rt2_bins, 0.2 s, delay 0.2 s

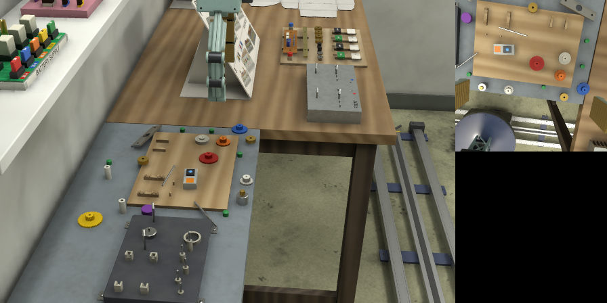R 675 -277 209, 0 0 -100, 0 -100 0, 176. Base. Camera 542 870 759, 9 -84 -53, -99 -10 0

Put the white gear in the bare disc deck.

0 128 128 114 128 128 128 0 128 128 128
